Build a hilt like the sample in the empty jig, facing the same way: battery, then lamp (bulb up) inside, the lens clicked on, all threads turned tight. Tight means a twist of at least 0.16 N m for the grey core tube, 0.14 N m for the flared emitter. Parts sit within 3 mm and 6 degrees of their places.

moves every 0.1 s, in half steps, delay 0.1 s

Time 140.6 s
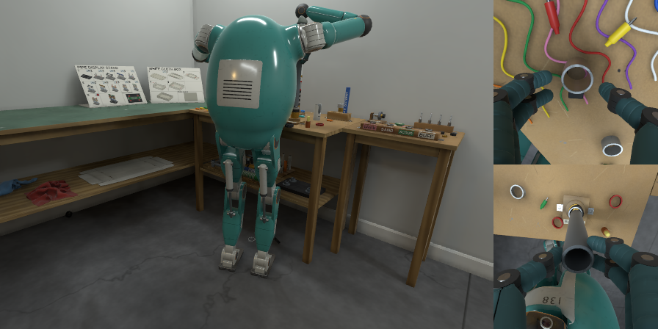C519 R568491656501600500586500450024t500480645i512520646m488521646e634451625 L500556723500600500591500541050t500534646i512467647m488467647e433485696

R500510500
R500510500
R500510500
R500510500
R500510500
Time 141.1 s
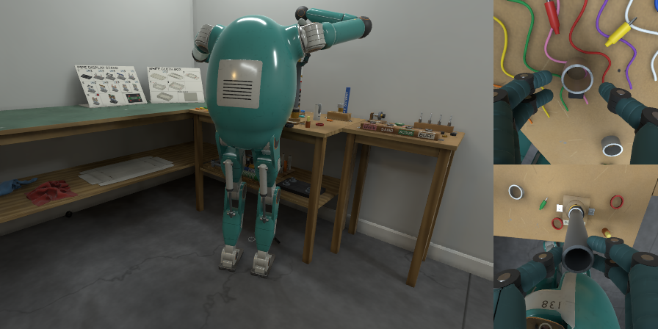C519 R568494656501600500586500450024t500480645i512520646m488521646e634452625 L500556723500600500591500541050t500534646i512467647m488467647e433485696

R500510500
R500510500
R500510500
R500510500
R500510500
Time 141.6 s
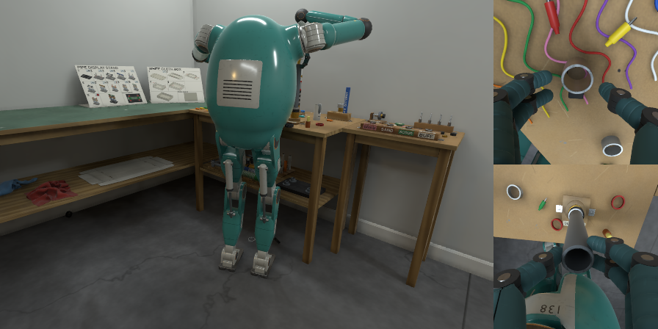C519 R568496656501600500586500450024t500480645i512520646m488521646e634454625 L500556723500600500591500541050t500534646i512467647m488467647e433485696

R500510500
R500512500
R500510500
R500498500
hold
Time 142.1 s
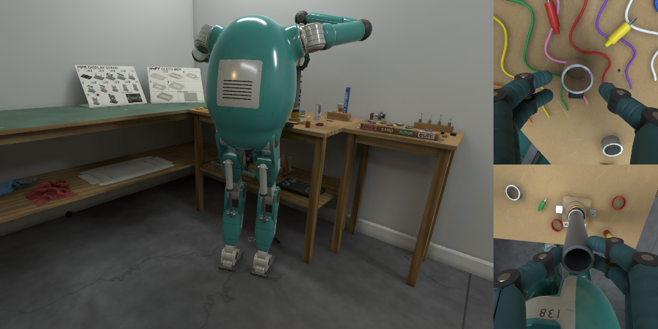C519 R568498656501600501586500449023t500480645i512520646m488521646e635455625 L500556723500600500591500541050t500534646i512467647m488467647e433485696

R500500500
hold
hold
hold
R501494498
R501490498
